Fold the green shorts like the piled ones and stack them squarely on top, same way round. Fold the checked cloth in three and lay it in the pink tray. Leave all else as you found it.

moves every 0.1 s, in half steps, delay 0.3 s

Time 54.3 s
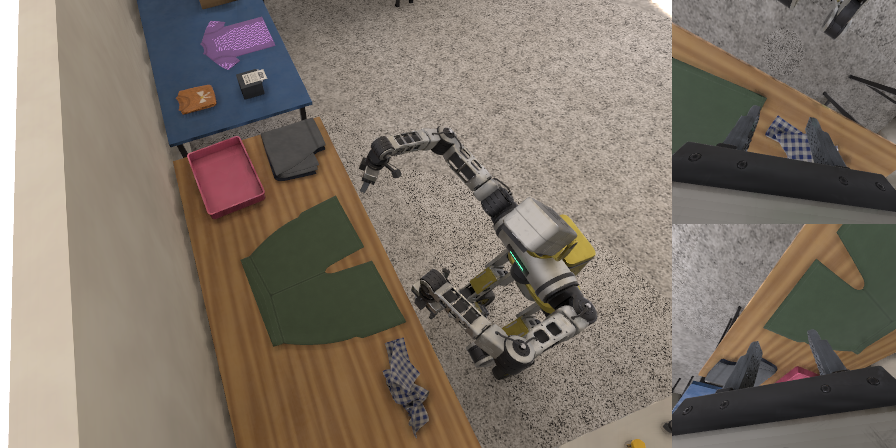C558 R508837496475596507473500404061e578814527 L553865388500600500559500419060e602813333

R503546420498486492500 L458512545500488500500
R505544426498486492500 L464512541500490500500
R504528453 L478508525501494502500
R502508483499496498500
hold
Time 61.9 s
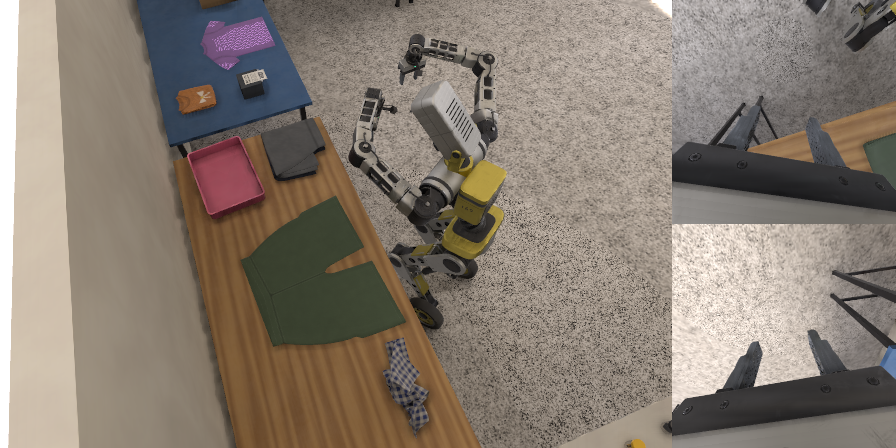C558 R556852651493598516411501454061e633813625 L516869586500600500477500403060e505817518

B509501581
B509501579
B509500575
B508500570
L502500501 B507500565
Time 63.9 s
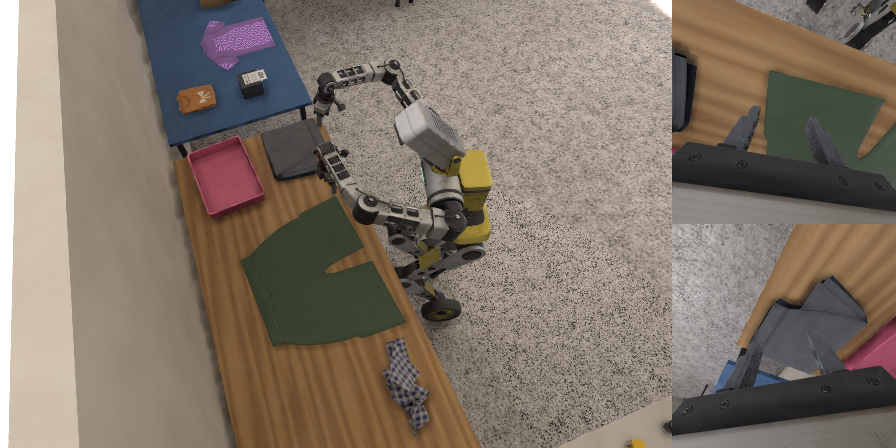C558 R466852596484598508458501409061e538813622 L473870521500600500542500409060e508817457

L505574503500498500500
L504572501500498500500
L504572501
L502568501500498500500
L502542501
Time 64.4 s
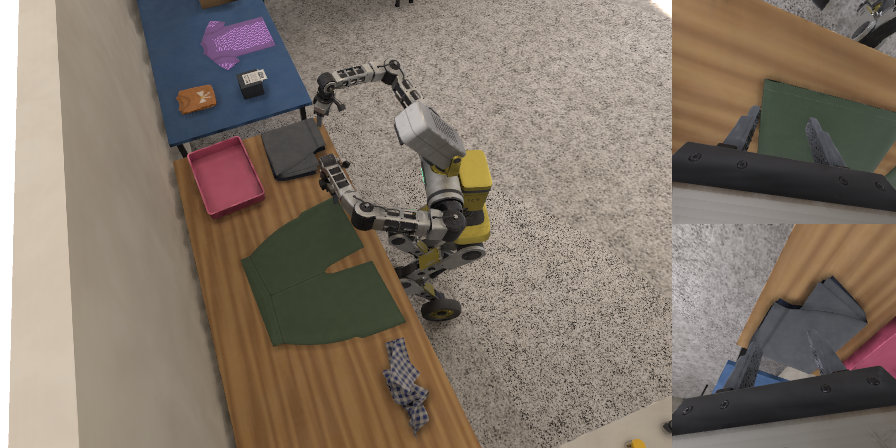C558 R466852596484598508458501409061e538813622 L474890521500600500544499410060e506826457

hold
hold
hold
L500500500
L500502500
L500506500
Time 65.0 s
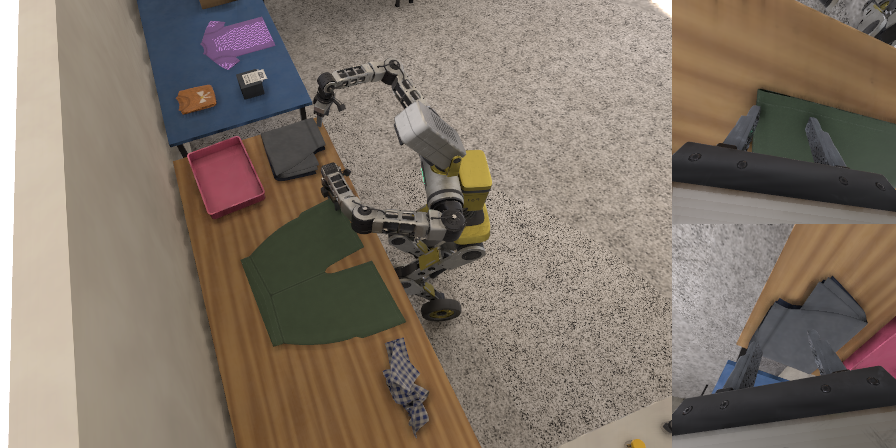C558 R466852596484598508458501409061e538813622 L475901521500600500545500411060e505833457

L500506500
L501506502
L501506502
L500506500
L500504500
L500504500
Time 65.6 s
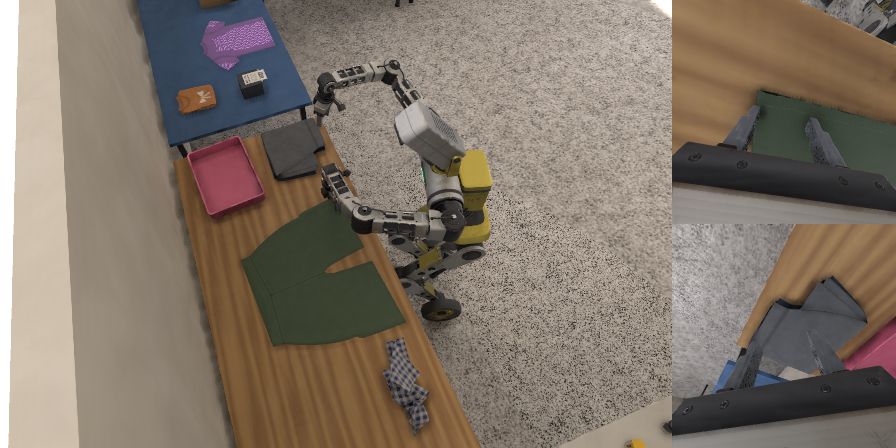C558 R466852596484598508458501409061e538813622 L475902521500600500545500411060e505834458

hold
L500502500
hold
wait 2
L500502500
L500504500
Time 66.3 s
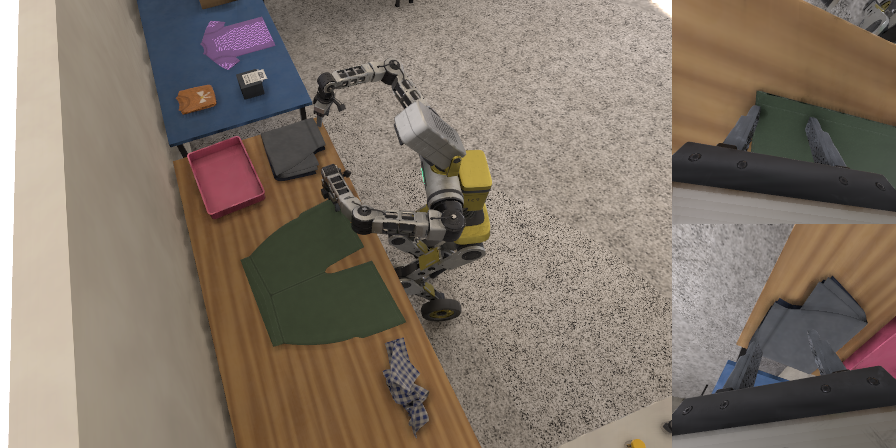C558 R466852596484598508458501409061e538813622 L475903521500600500545500411060e505834458

L500506500
L500508500
hold
hold
L500506500
hold
hold
L500504500
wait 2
L501506496502500501494
L504506491
L506506486500500500494
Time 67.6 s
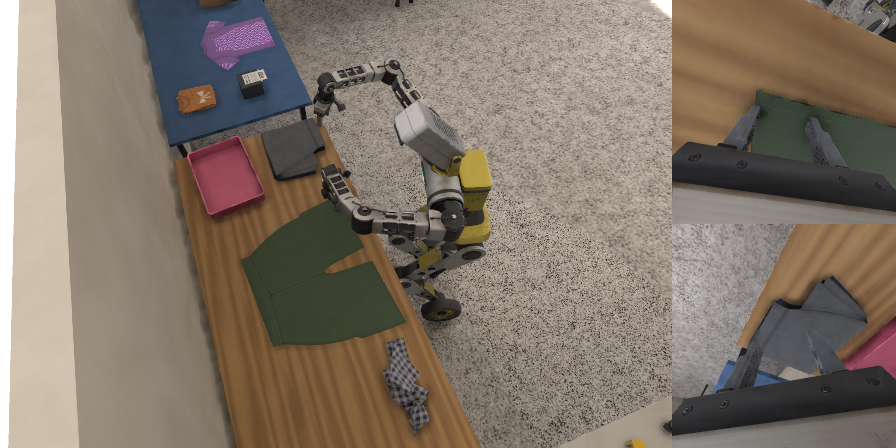C558 R466852596484598508458501409061e538813622 L475904521500600500545499411060e505835458

L508506483
L508506483500500500494
L508506483
L508506483499500498494
L508506483
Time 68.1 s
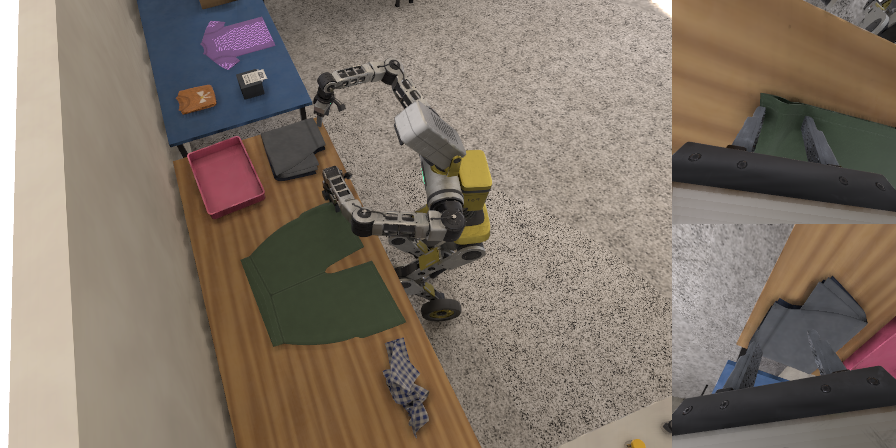C558 R466852596484598508458501409061e538813622 L476904519500600500545500411048e505834455

L506506486500500500494
hold
L501508498499500498494
hold
L499508498500500500494
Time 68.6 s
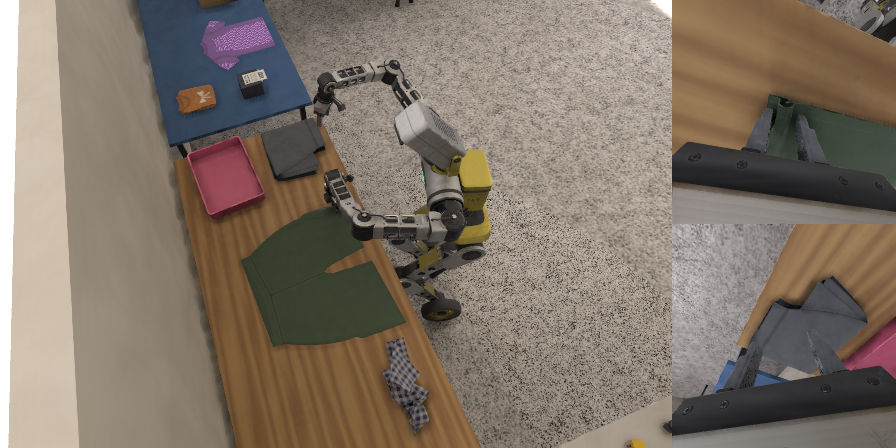C558 R466852596484598508458501409061e538813622 L478904516500600500545500411030e505833450

hold
L502508499500500500494
hold
L500508500500500500495
L500508500500500500493
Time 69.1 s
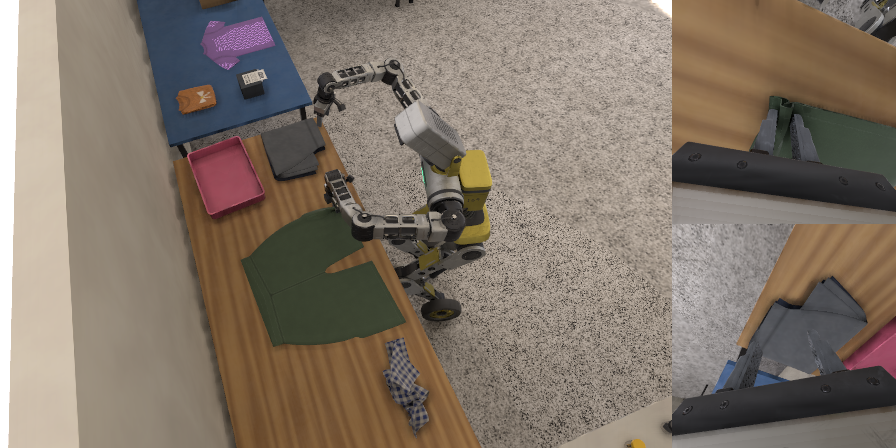C558 R466852596484598508458501409061e538813622 L478904515500600500545500411019e505833450

L501508498499500498494
L501508498499500498495
L502508499500500500495
L501496496502500501500
L504474491507500502500
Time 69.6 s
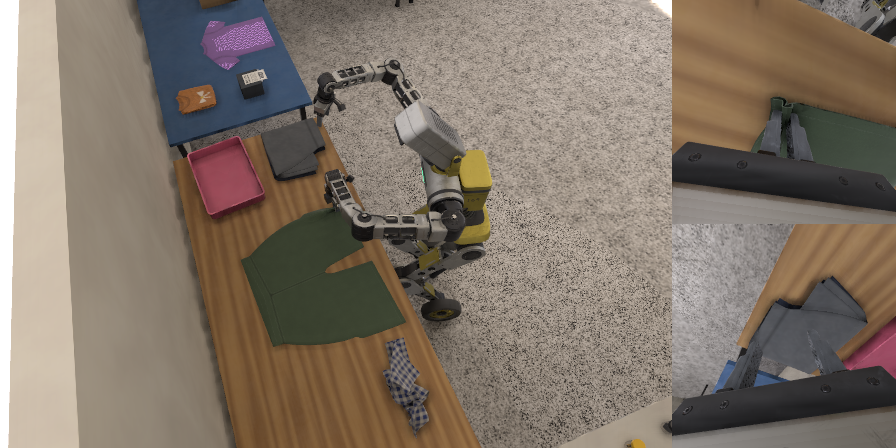C558 R466852596484598508458501409061e538813622 L478904515500600500545500411009e505833450

L504456484511500503500
L505452480512500505500
L506456476512500505500
L507460473514500505500
L508462469516500506500
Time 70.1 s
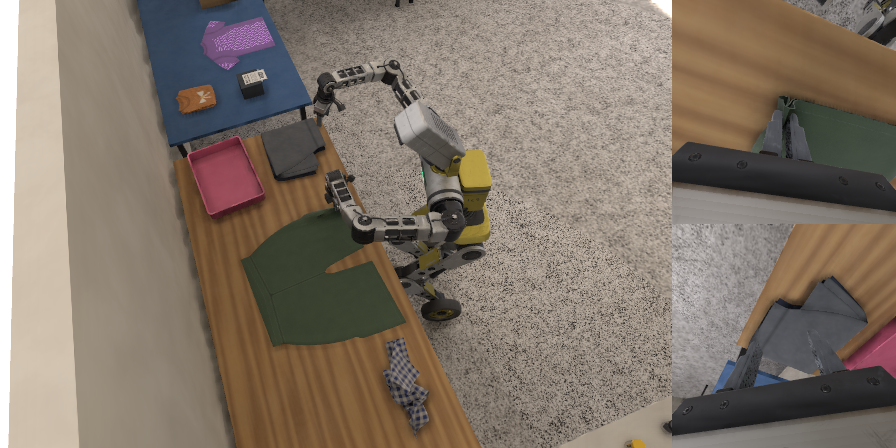C558 R466852596484598508458501409061e538813622 L478899514498600505545505411007e505831445

L508466462516500506500
L509468458516500506500
L510472454516500506500
L508476454516500506500
L508482454514500506500
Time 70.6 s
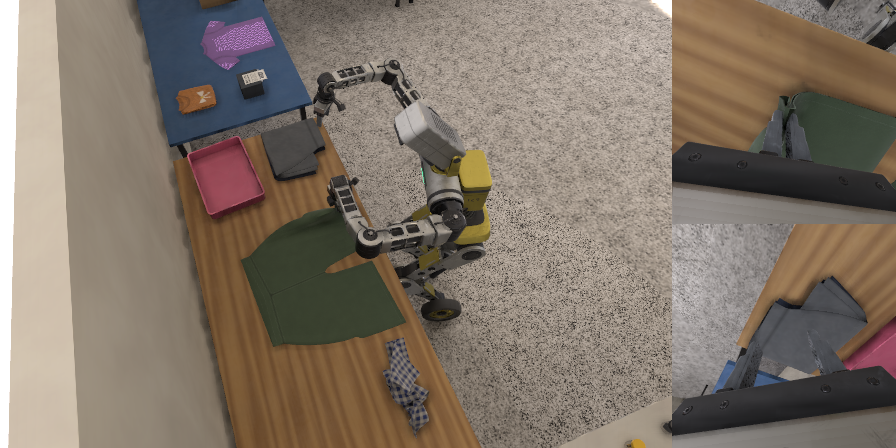C558 R466852596484598508458500409061e538813622 L480888506492598518544520412007e509826428

L508488454514500506500
L508492454516500506500
L508494454516500506500
L506494453514500506500
L505494451514500506500e554506446
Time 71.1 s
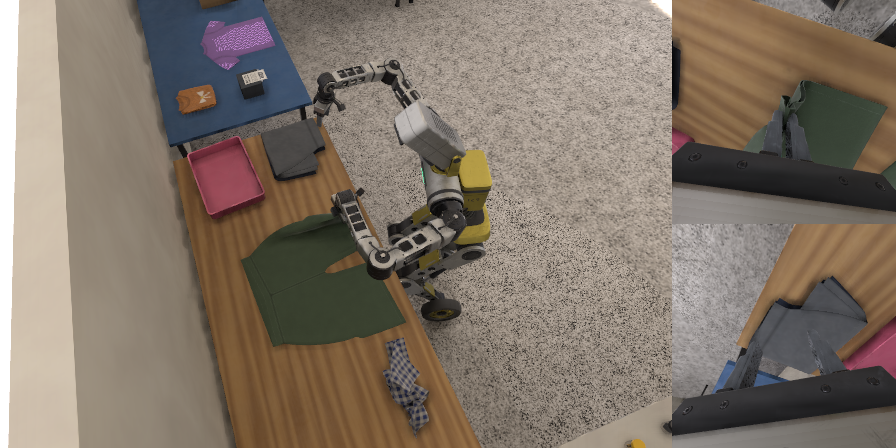C558 R466852596484598508458500409061e538813622 L483882493486594532542535416006e518828409

L505494451514500506500e555510450
L507494450516500506500e559520451
L507496448516500506500e562520454
L503498458512500505500e551514465
Le523502485
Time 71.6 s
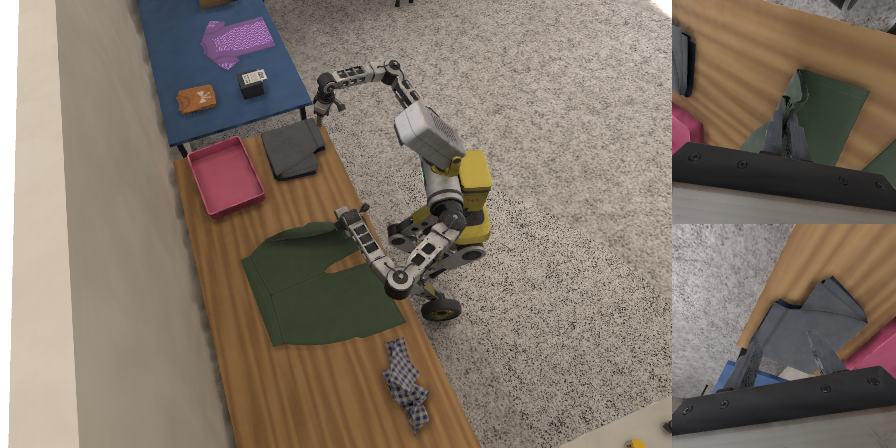C558 R466852596484598508458501409061e538813622 L484881481480587545540549422006e532831394

L501500496
hold
L500500500
hold
hold
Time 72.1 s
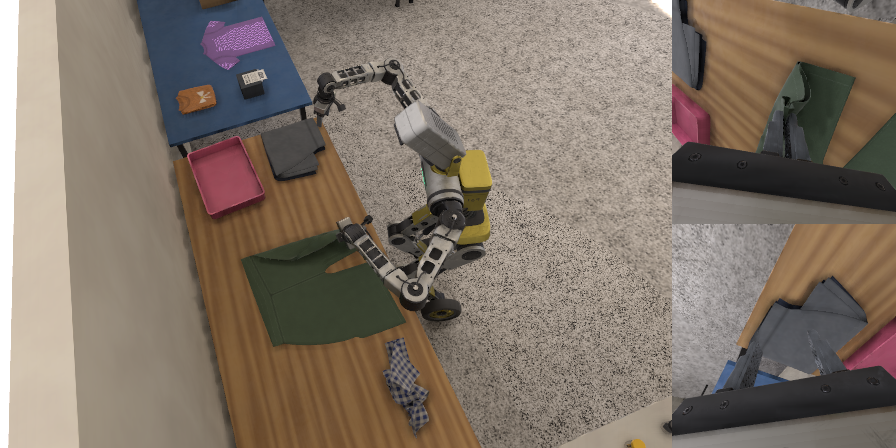C558 R466852596484598508458501409061e538813622 L485880472477582552538557427005e542834387

hold
hold
L501500502
L501500504 B500500502
R497500497 B501500504
R496500493500498500500 L503500503 B502500506
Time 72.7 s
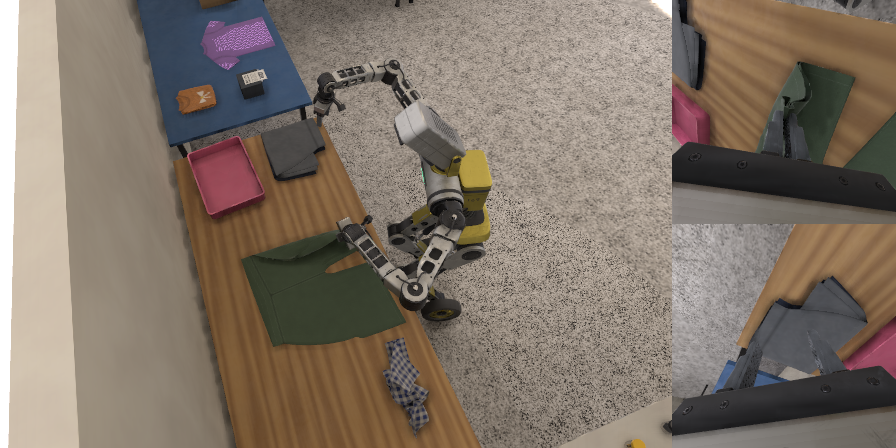C558 R466852596484598508458501409061e538813622 L485880472477582552538557427005e542834387

R496500493 L504500505500502500500 B503500507
R496500493 L502500508 B503500509
R494500493500498500500 L503500510500504500500 B503500511
R494500493 L503500512 B503500512
R496500493 L504500515502504499500 B504500514
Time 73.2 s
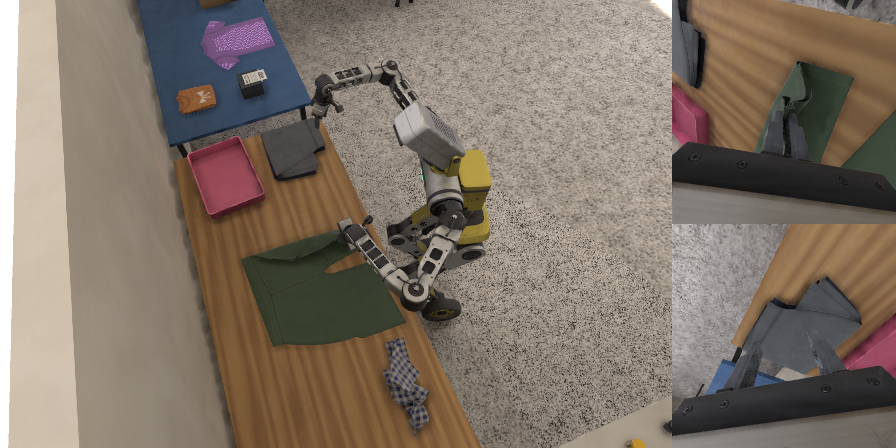C558 R463852593484598508460501408061e535813620 L486880472477582552538557427005e543834386

R496502493500498500500 L503500518500504500500 B505500515
R496502493 L503500520500506500500 B505500517
R496500493 L504500522500506500500 B506500518
R496498493 L504500524500506500500 B506500520
R496500493500498500500 L503500526500506500500 B506500521
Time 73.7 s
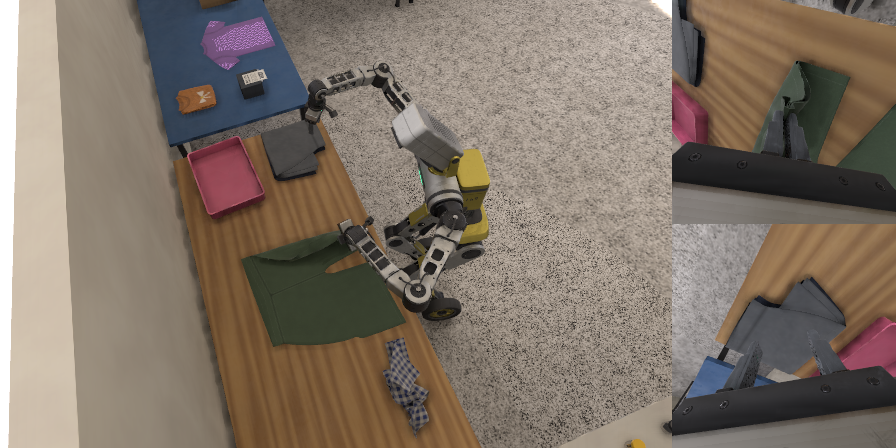C558 R456852585484598507466501406061e526812616 L486880470476582552540557428005e544834385

R496500495 L504500528500508500500 B506500521
R499500496 L504498530500508500500 B507500522
R499500496 L502500531500508500500 B507500523
R499500496 L502500531502508499500 B507501524
R499500496500498500500 L503500532502510499500 B507501524
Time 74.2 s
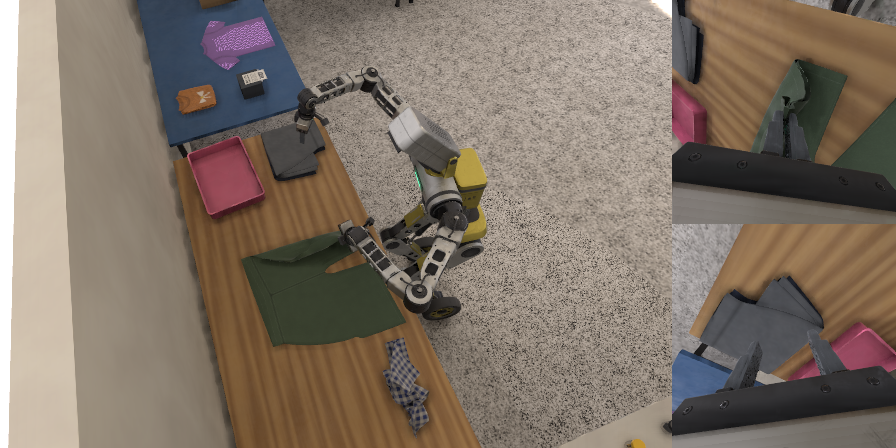C558 R446852573483598505474501403061e514812610 L487880469476582551540557428005e545834385

L503500534500510500500 B508500524
L502500537500510500500 B508500524
R498500501 L502498537500508500500 B507500525
L503500534500508500500 B507500525
L503500534501510502500 B507500524
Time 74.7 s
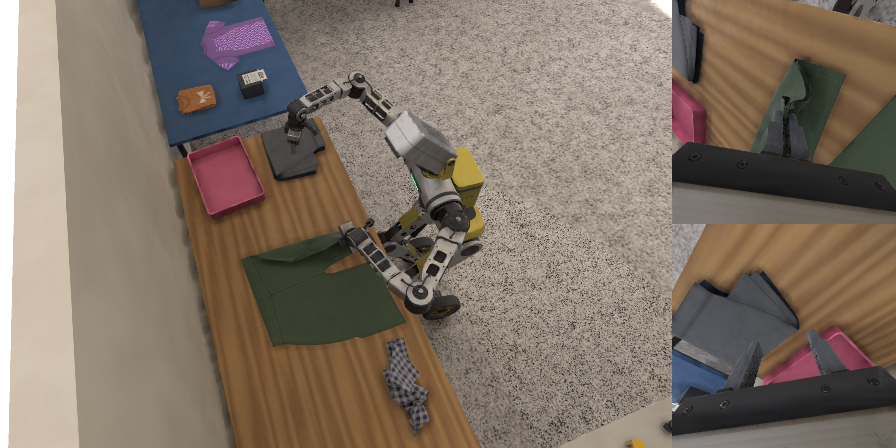C558 R437852558483598504484501401061e501812602 L487880468476582552541557429005e545834384

L502500537500510500500 B507500524
R501500502 L501500535500510500500e474490518 B507500523
L501498535500510500500e474490518 B507500523
R501500504 L501500533500510500500 B507500522
L502500531500508500500 B506500521
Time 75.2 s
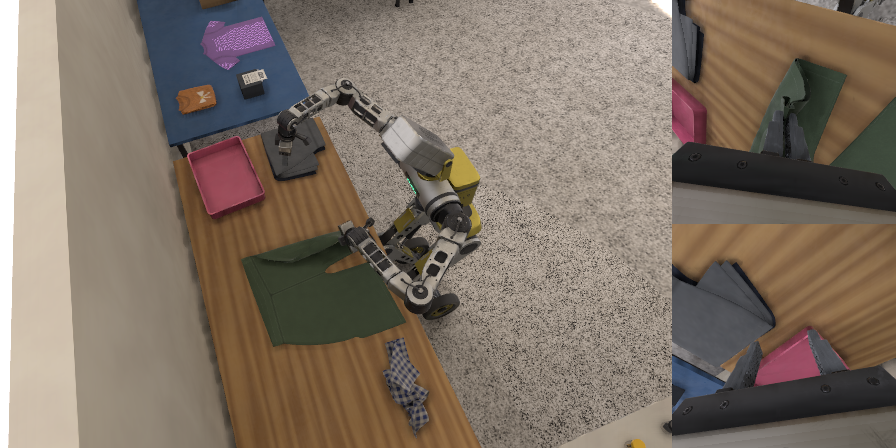C558 R429852544483598502493501400061e488812593 L487880469475582551541557429005e546834384

R501500504500502500500 L502500531500508500500 B506500520
R502500506 L500498531500508500500 B506500519
R502500506 L500500529500508500500 B506500517
R502500506 L501500527500508500500 B505501516
R502498506500502500500 L501500525501506502500 B504501515
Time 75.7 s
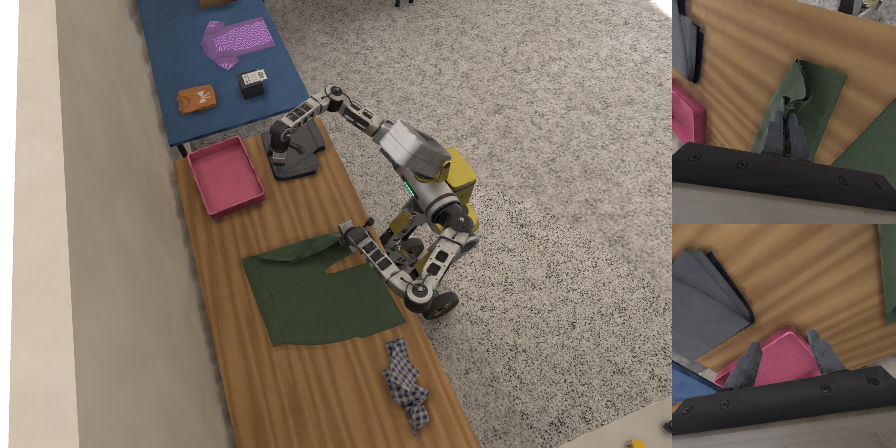C558 R423852531483598501500501400061e479812585 L486880469475582551541557428005e545833385

R502500506 L499500521501506502500 B504500513
R500500508 L499500521500506500500 B503499511
R499500511500502500500 L499500521499506498500 B503500510
R502500508 L500500516 B502500508
R502500506 L499500511502504499500 B502500506
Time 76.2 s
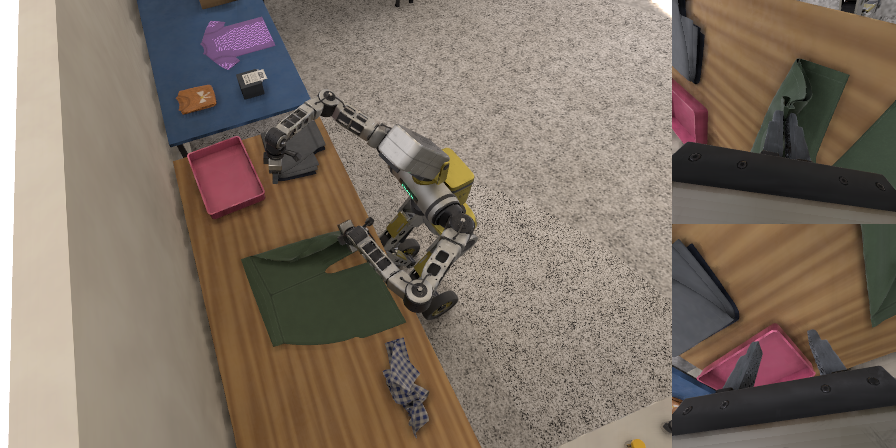C558 R420852523483598500505501400061e472812579 L486880470475582552540557428005e545833385

R500500508500502500500 L499500511 B501500505
R501500510 L499500511500502500500
R502500508 L500500506
R502500508 L498498507500502500500 B501500501
B501500503
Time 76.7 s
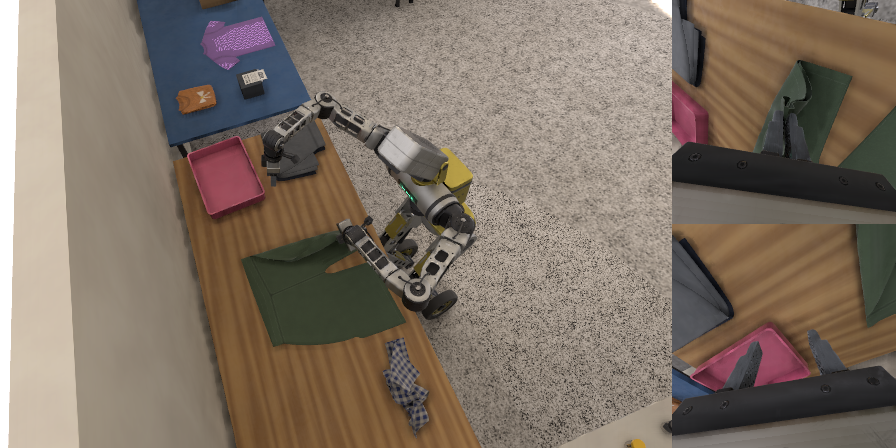C558 R418852520483598500506501400061e470813577 L485880471477582552539557428005e544833386

R499500498 L499500504500502500500 B502500504
R499500496 L502500506 B502500505
R498500494 L502500508500502500500 B502500507
R500500492 L503500510 B502500509
R500500492500498500500 L503500512500504500500 B503500510
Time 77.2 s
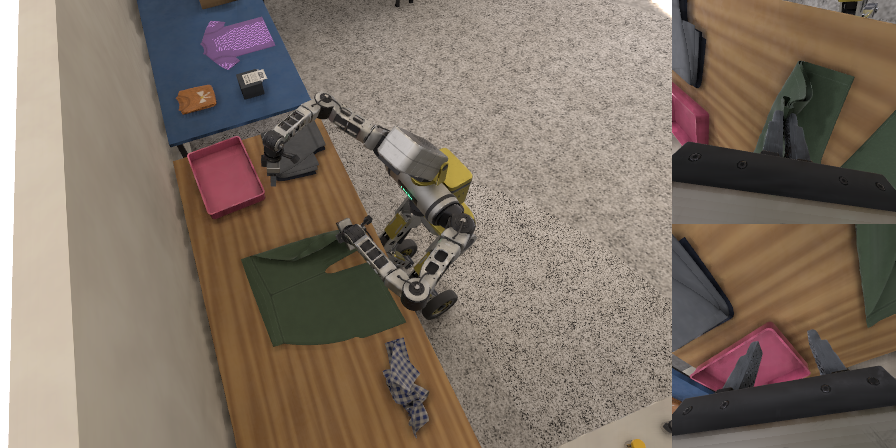C558 R418852520483598500507501400061e469813577 L485880472477582552539557428005e543833387

R500500492 L503500512 B504500511
R498500494 L502500514500504500500 B504500512
R500500494 L502500516501504502500 B504500513
R500500494 L503500518500504500500 B504500514
R500500494500498500500 L503500520500504500500 B504500516
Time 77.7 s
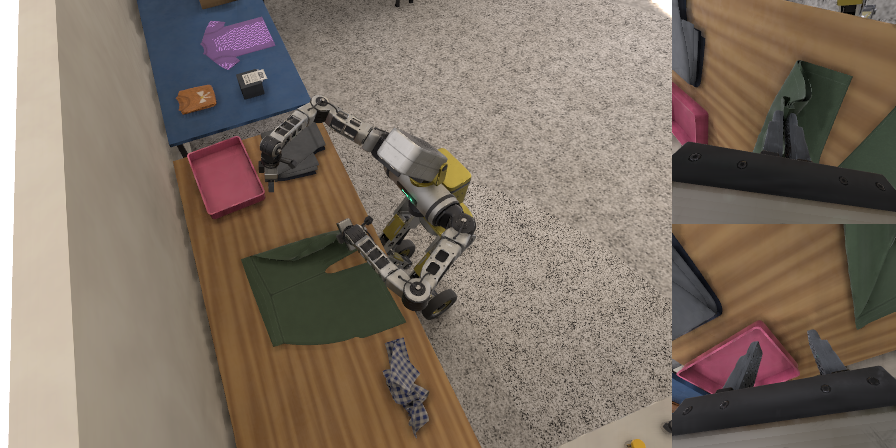C558 R416852512483598499511501401061e465813571 L485880471477582552540557428005e544833386

R499500496 L501500520500506500500 B505500516
R499500496 L502500522500506500500 B505500517
R499500496 L502500524500506500500 B505500517
R501500496 L502498524500506500500 B505500518
L502498524500506500500 B506500518
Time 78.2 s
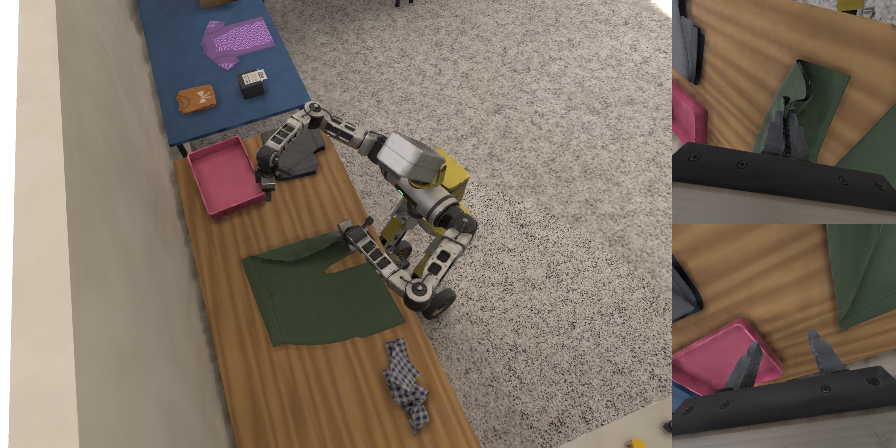C558 R413852501483598498517501402061e459812563 L486880470476582552540557428005e545833386

L502500524500508500500e486494510 B506500518
L501500527500508500500 B505500517
L501500527500506500500 B505500517
L503500526500506500500 B505500517
L502500524500506500500 B505500517
